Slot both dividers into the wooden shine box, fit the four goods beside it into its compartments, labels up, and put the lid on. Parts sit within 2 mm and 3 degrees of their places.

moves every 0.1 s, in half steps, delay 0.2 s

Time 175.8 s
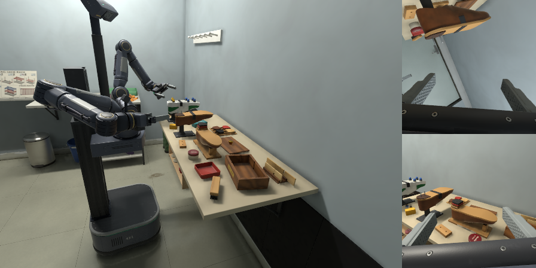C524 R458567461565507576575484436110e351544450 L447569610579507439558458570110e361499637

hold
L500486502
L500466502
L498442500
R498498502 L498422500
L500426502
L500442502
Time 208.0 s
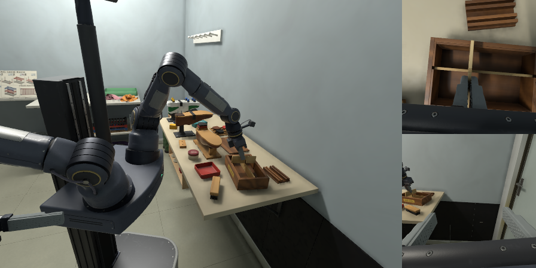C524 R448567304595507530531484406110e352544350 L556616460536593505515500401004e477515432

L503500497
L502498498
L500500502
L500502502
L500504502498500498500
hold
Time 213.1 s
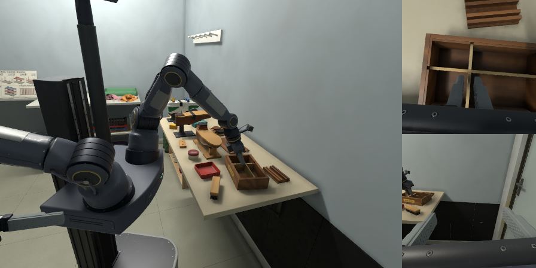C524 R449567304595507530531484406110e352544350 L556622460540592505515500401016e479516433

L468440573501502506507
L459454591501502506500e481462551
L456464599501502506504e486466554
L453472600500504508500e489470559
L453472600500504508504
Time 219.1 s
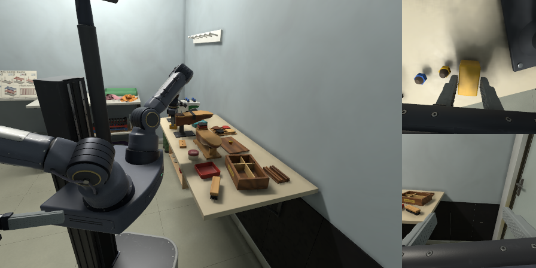C524 R448567304595507530531484406110e352545350 L454628597500600500495500400034e477529533

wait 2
L502476498
L502448498
L505424503500494500500
L508410508500488500500
L521402517500480500500e498476479
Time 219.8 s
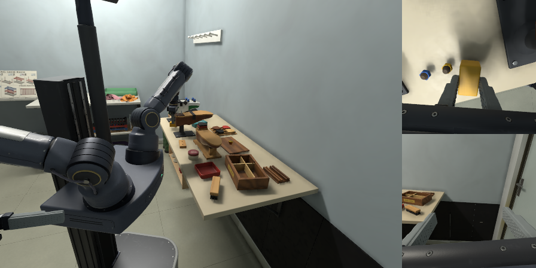C524 R448567304595507530531484406110e352545350 L455621597500600500496500400033e476526531

L532396521500474500500e504484482
L548398517500470500500e506488483
L558398509500468500500e507486479
L566410490500466500500e510482472
L574422471500464500500e513478460
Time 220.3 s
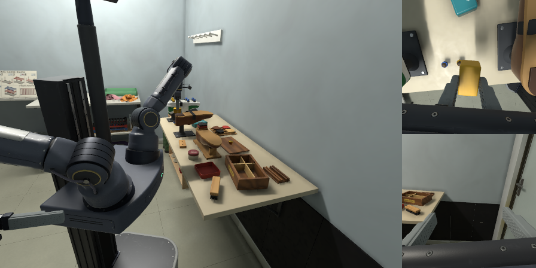C524 R448567304595507530531484406110e352544350 L463594601500600500517500402033e476520526

L583438451500464498500e516472446
L581458438500466500500e518470438
L582474424500468500500e519468431
L582486416500470500500e518472426
L576496414498474500500e516478428
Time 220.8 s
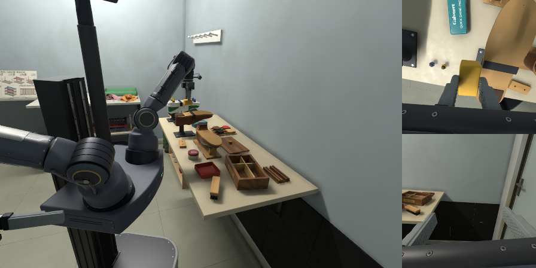C524 R448567304595507530531484406110e352544350 L483578590500600501547501412033e479513514

L579500413498474500500e518484428
L576500414500474500500e520490427
L577502412500474500500e522496427
L575504412500474498500e524502427
L573508412498472500500
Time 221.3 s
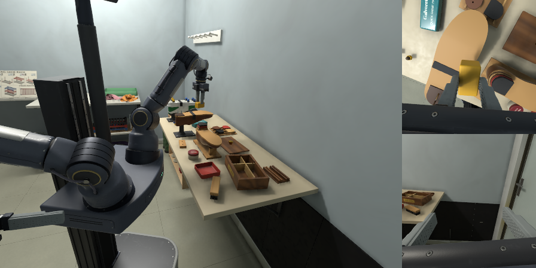C524 R448567304595507530531484406110e352544350 L503577567499600501567501426033e484508494

L571510409498472500500
L569514409500474500500
L565518408500474498500e523520425
L563522407500472498500
L562526405498472500500
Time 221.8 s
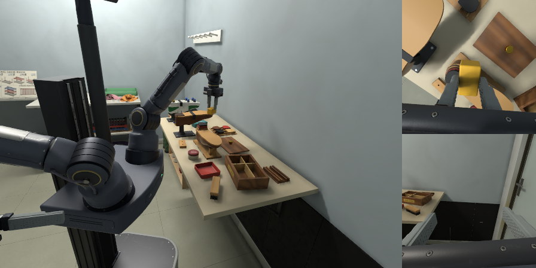C524 R448567304595507530531484406110e352544350 L522580543500600501583501445033e490510474

L559528407498474500500
L558532404498474500500
L556534404500474500500e515536432
L556534406500474500500e515540434
L553536407500474498500e509540439
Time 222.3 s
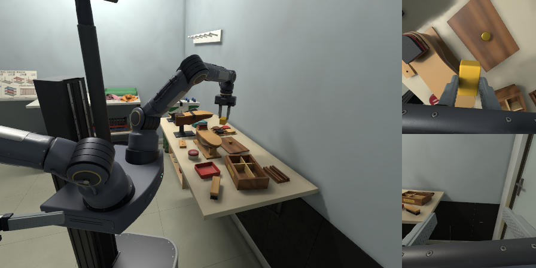C524 R448567304595507530531484406110e352544350 L538588518500600500594500467033e494516456

L554536405498472498500e507540442
L554536403498472498500e506542446
L554536403500474500500
L553536407500474500500
L553536407498474500500
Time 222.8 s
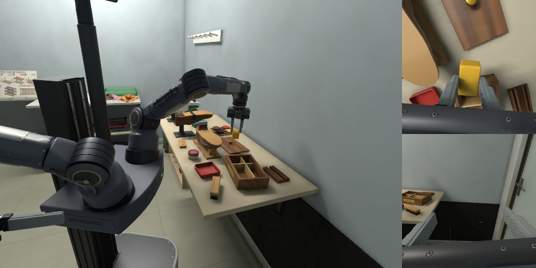C524 R449567304595507530531484406110e352544350 L552597493500600500600500491033e497527440

L550538411498474498500e507546467
L540544431500480498500e508544471
L524546458500486498500e508536481
L510532484e506520491
L502514498498498500500
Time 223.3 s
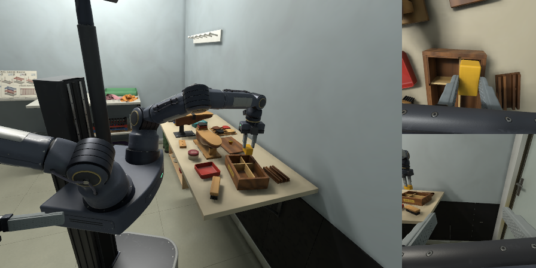C524 R449567304595507530531484406110e352544350 L564607472499600501599501511033e499539430

hold
hold
L498498502
hold
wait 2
L497500503
